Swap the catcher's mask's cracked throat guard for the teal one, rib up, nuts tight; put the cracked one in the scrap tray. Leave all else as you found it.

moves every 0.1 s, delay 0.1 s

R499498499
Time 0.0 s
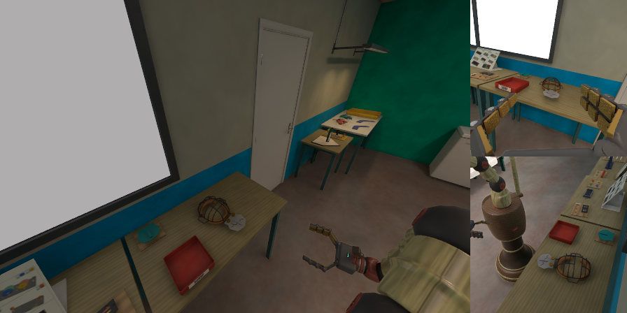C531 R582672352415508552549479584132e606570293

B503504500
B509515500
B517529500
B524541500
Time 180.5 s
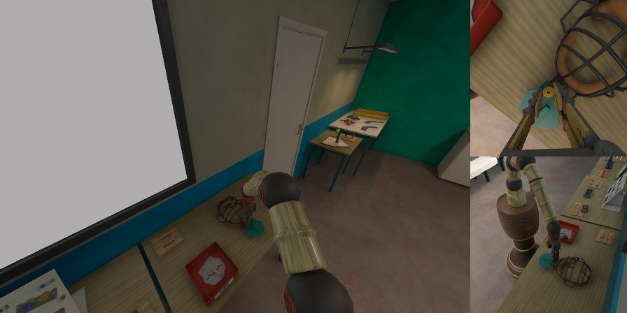C531 R521716406500600500508500600025e533576328

R501498499500557500500
R501498499500557500500
R501498499500553500512
R501498499500536500500
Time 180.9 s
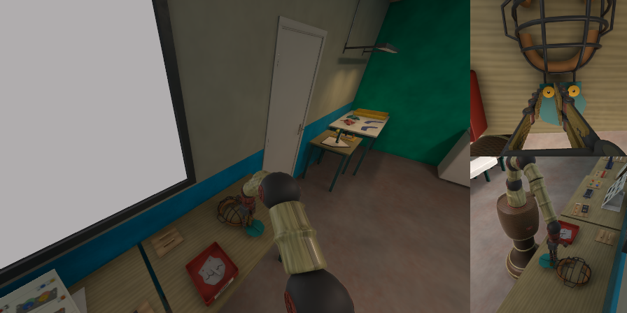C531 R521716406500600501578500563025e533576328

R501498499500518500500
R501498499500506500500
hold
hold
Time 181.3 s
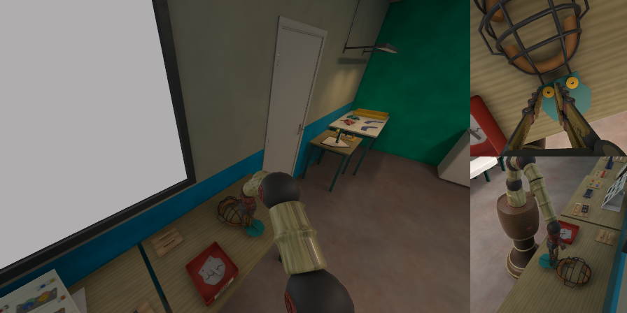C531 R521715406500600501591500541029e533576328

hold
hold
hold
hold
R500497499500479500500
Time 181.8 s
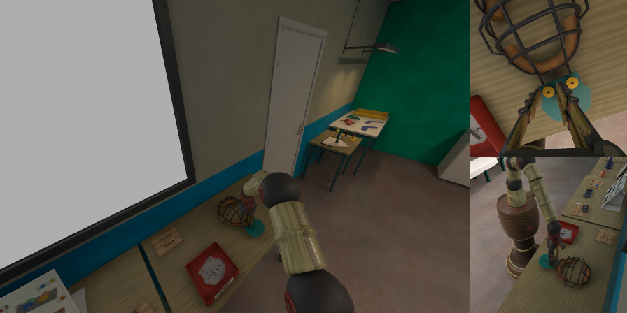C531 R521716406500600501591500541037e533576328

R500496499500457500500
R501496500500447500500
R501497499500447500500
R501498499500446500500
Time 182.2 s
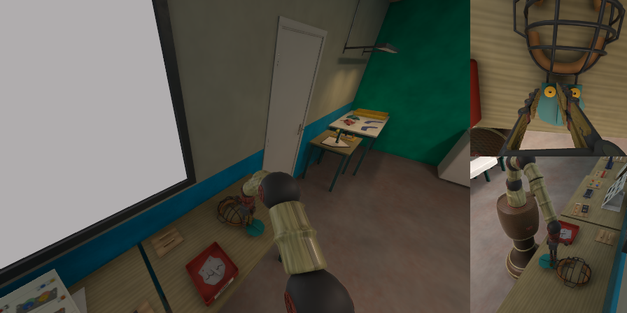C531 R521715406500600500553500585037e533576328

R501499499500446500480
R501500499500446500500
R501501499500450501500
R500500499500468501500
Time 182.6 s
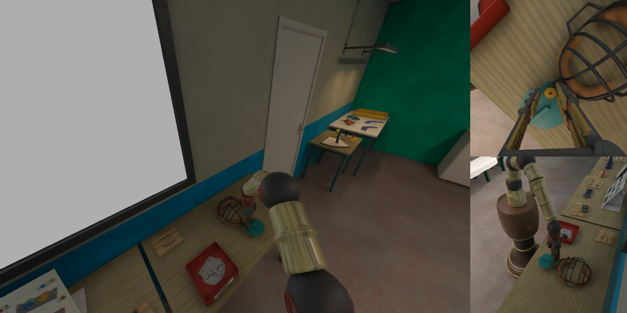C531 R521715406500600500479500598037e533576328

R501499499500487500500
hold
hold
hold
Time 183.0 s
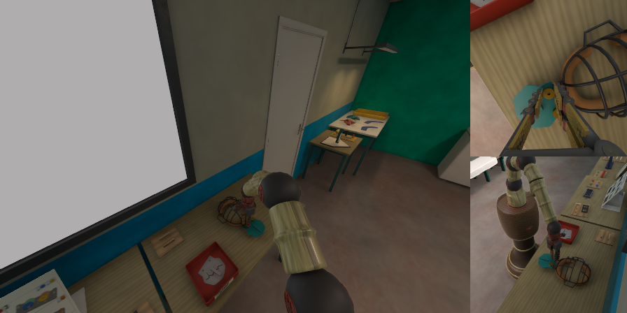C531 R521716406500600500460500592025e533576328

R500499499500516500500
R500499499500531500500
R501499499500538500490
R501499499500536500500
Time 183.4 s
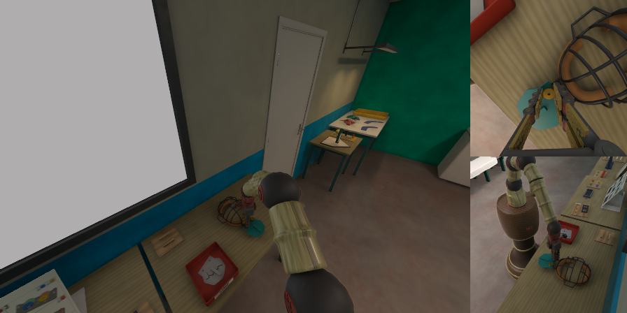C531 R521716406500600500487500599024e533576328

R501499499500523500500
hold
R501499498500501500500
hold
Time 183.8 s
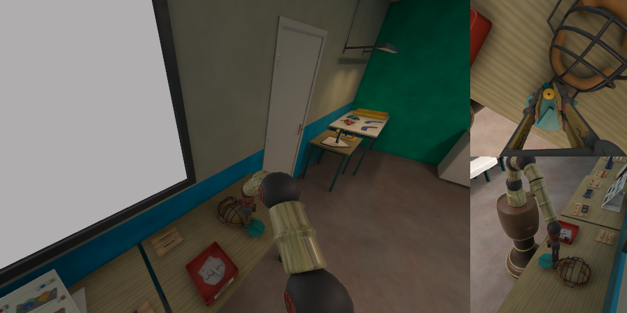C531 R521716406500600500514500599024e533576328

hold
hold
R501499499500521500500
R501499499500539500500
R501499499500531500500
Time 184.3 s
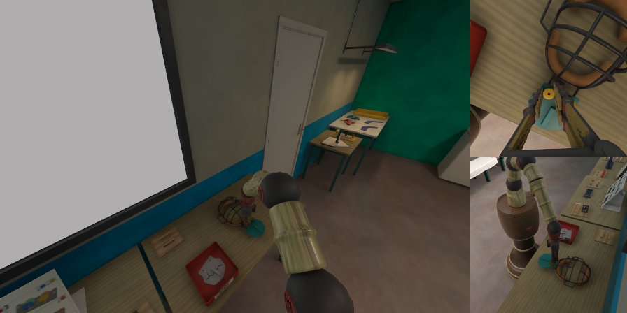C531 R521716406500600500533500594024e533576328

R501499499500513500500
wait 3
R501499500500500500513
hold
hold
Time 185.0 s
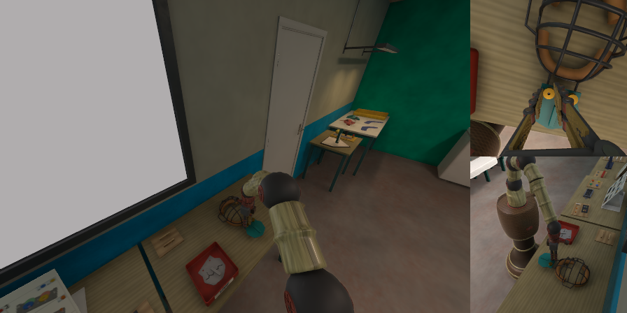C531 R521716406500600500550500586024e533576328

hold
hold
hold
hold
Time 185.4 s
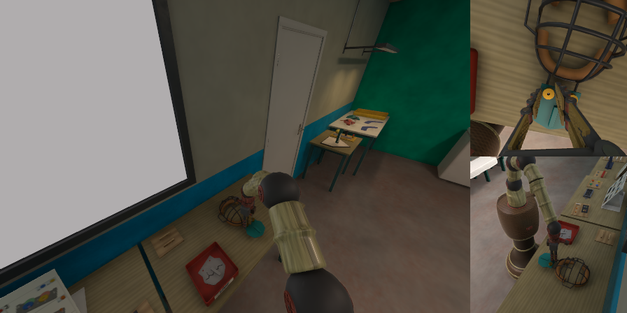C531 R521716406500600500550500586035e533576328

hold
hold
hold
R501489499
R501479499501500500533
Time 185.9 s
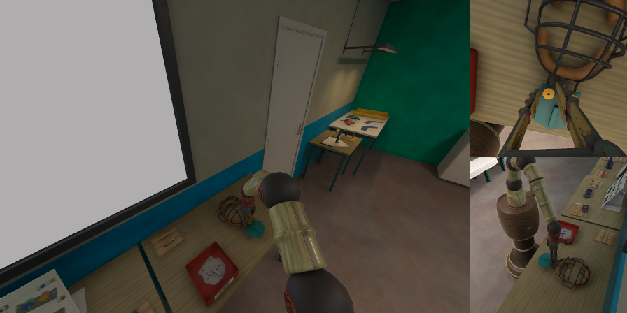C531 R521716406500600500550500586037e533576328

R501467496506500501500
R502462490512500502500
R503461482519500503500
R505466474523500504500
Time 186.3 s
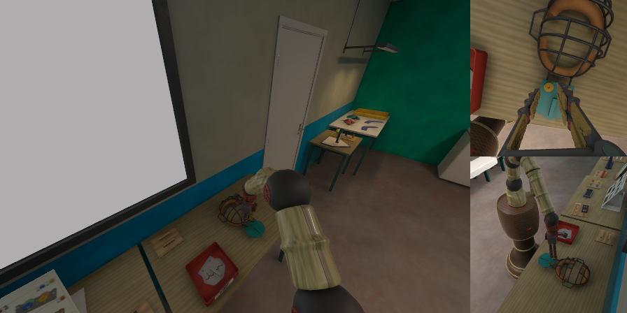C531 R521702404498599512550490586041e535567318

R506474469524500504500e509470444
R506479471523500504500e508478450
R504486478517500503500e505488465
R503492486511500502500
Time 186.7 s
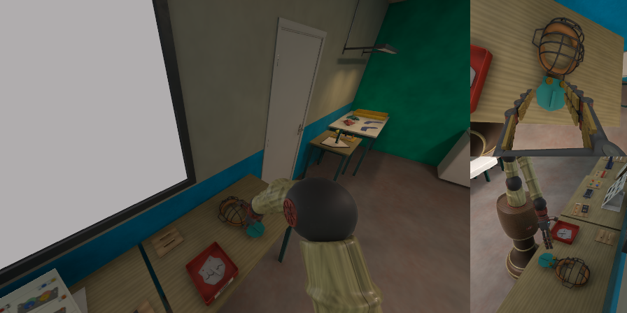C531 R523692393492589545552465578070e539554295

R501493491508500501500
R502493491507500501500
R503492489507500501500
R504491488507500502500
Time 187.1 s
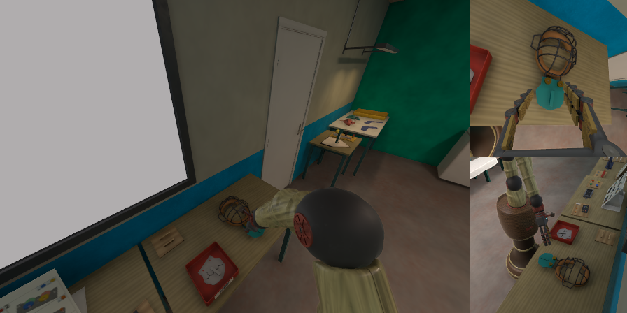C531 R524690389491583555552457573070e540552285

R503492488508500502500
R503492488508500502500
R503492488507500502500
R503491487507500501500
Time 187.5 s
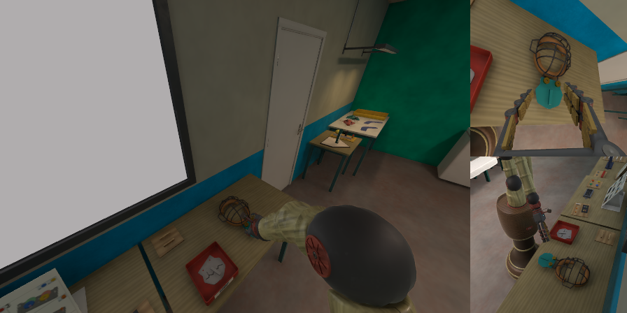C531 R524687384490576564553450568070e542552277

R503491486507500501500
R504490483508500501500
R504490484507500501500
R502494490504500501500
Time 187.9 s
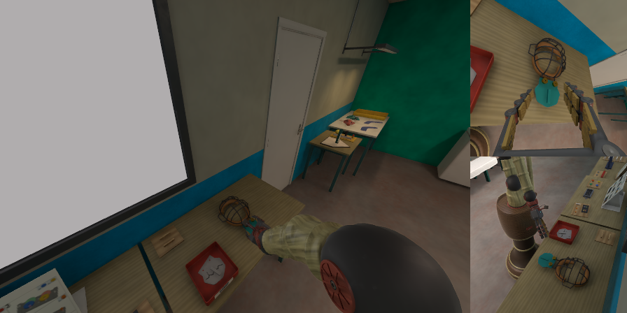C531 R526683378488568572554443562070e543551269

Re509550442
R501500501e515602403
Re513589413
hold
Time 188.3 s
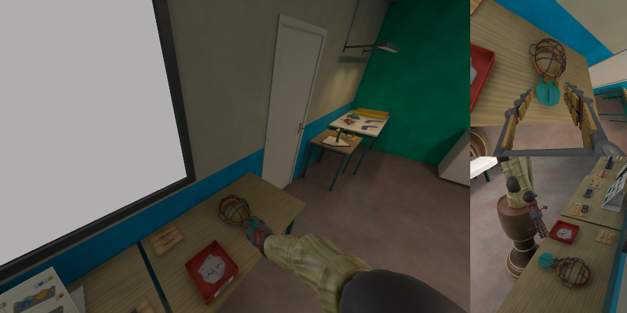C531 R525681377488567573555443561070e545555258

hold
hold
hold
hold
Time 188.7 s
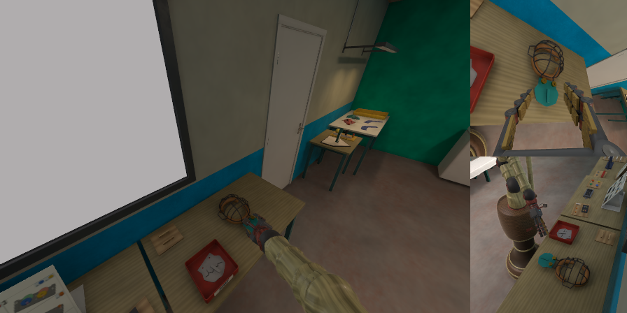C531 R525677378488567574555442561070e547572243

hold
hold
R502498497
R502498498
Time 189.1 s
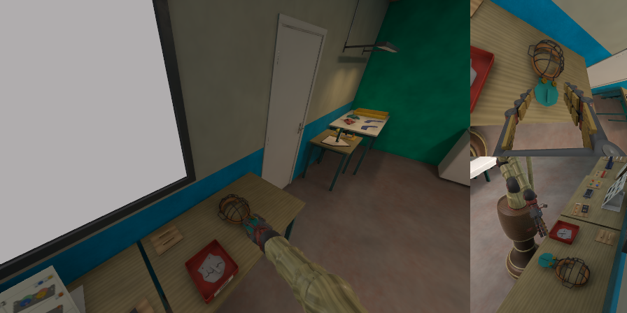C531 R526678378489567574555442561070e547572242

Re500501500
Re500503499
Re500504498
R501498499500500500500
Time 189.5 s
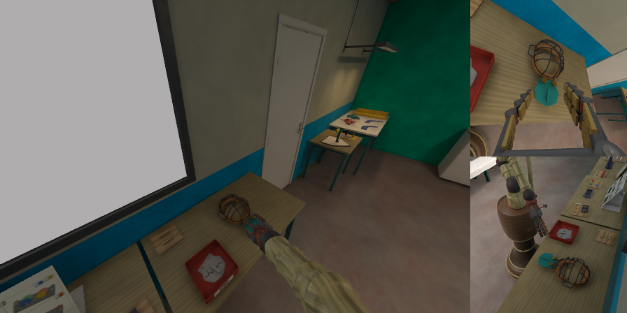C531 R526678377489567574555442561070e547571243

hold
hold
hold
hold
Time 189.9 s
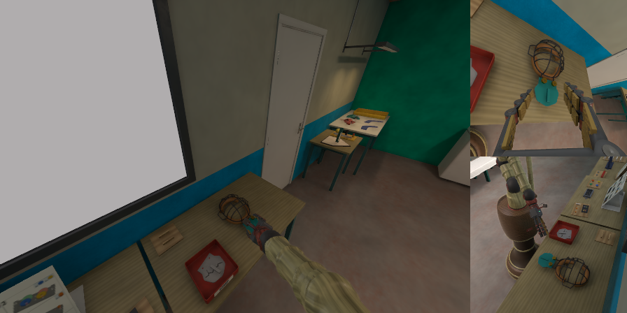C531 R526678377489567573555442561070e547571243

hold
hold
hold
hold
